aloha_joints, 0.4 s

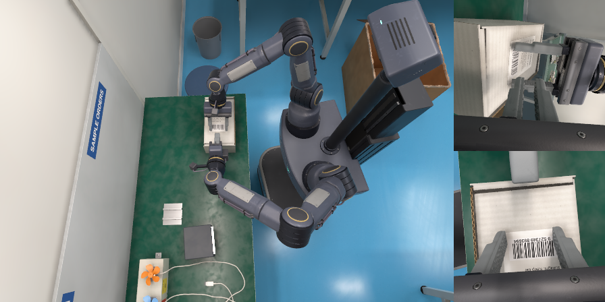R joints -41 24 -47 104 28 56 -99, 457 -140 907, 12 42 -90, 98 -19 4, 56. L joints 12 47 38 90 28 52 -10, 470 -76 950, -17 -91 -38, -7 -37 93, 12. Torso joints 399. Base. Camera 466 361 1960, -2 -35 -94, -98 19 -5
[0.218, 0.812, 0.668, 1.570, 0.485, 0.899, -0.182, 0.11, -0.709, 0.414, -0.823, 1.807, 0.483, 0.981, -1.726, 0.51, 0.399, 0.000, 0.000, 0.000]

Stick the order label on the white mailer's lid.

[0.241, 0.736, 0.679, 1.561, 0.495, 0.969, -0.142, 0.45, -0.750, 0.353, -0.859, 1.761, 0.417, 1.068, -1.670, 0.64, 0.399, 0.000, 0.000, 0.000]
